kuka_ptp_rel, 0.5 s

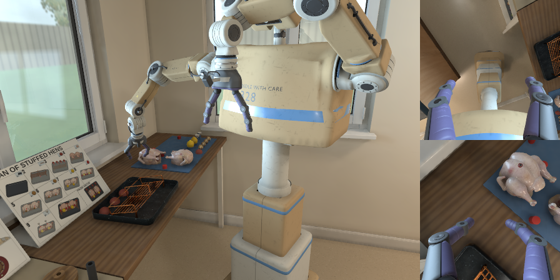R joints -23 88 -32 73 -43 -13 -74, 79 -761 115, -20 -40 -90, -89 45 0, 58, tips 0 -38 146, 0 37 146. L joints 132 -12 -96 90 -74 41 -75, 284 -20 453, 0 0 -100, 0 -100 0, 126, tips 0 75 146, 0 -74 147. Torso joints 668. Base. Camera 902 434 659, -73 -61 -32, -63 77 -3

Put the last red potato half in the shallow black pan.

R: PTP_REL {A1 -0.15, A2 0.15, A3 -0.08, A4 0.21, A5 0.14, A6 0.02, A7 0.23}
L: PTP_REL {A1 -0.01, A2 0.12, A3 0.09, A4 0.20, A5 -0.01, A6 -0.07, A7 0.11}
SET_base({forward 21.4, left -16.2, turn_left -13.92})
